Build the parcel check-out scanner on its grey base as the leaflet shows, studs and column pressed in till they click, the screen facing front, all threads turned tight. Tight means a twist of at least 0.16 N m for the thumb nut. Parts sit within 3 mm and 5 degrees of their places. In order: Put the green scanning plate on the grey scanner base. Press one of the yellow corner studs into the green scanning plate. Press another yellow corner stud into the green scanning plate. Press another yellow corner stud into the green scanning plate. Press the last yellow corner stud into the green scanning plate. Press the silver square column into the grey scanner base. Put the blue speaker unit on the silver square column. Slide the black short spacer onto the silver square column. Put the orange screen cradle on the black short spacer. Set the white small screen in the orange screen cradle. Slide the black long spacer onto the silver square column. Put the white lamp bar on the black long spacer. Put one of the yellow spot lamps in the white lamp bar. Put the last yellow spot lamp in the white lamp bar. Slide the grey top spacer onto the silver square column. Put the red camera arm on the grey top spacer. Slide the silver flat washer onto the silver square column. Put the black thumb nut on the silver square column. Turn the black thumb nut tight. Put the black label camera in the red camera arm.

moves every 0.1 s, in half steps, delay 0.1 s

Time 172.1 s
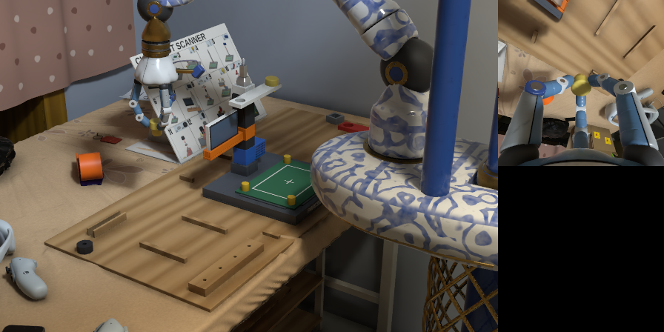C525 R453649638496600497458495409025t500479646i518510646m482510647e530552641

R602432542500404496500e596458525
R605436545498408497500
R605444545498416497500
R603464544498428497500
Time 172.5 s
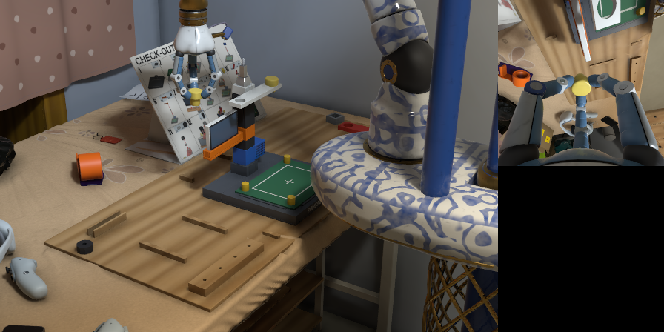C525 R475635647499600496525497403025t500479646i518510646m482510647e551542645

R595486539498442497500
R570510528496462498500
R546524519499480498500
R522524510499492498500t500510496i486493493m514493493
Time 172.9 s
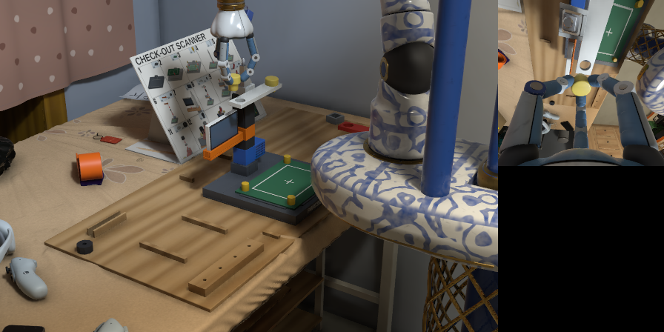C525 R494632654502600496563496422025t500479646i518510646m482510647e566537642

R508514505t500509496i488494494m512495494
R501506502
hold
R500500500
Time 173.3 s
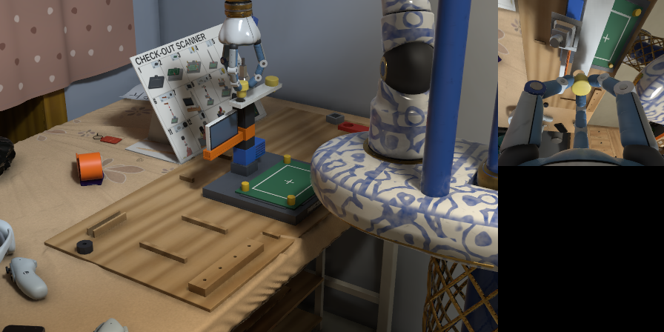C525 R497635655502600495566495425025t500480646i518510646m482510646e567537644

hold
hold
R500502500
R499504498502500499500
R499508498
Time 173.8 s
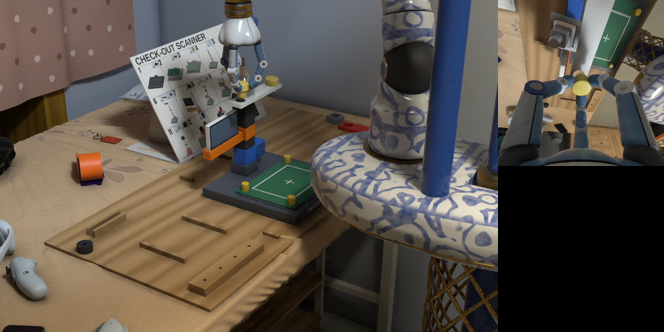C525 R497636655503600495565495425025t500480646i518510646m482510646e567537644

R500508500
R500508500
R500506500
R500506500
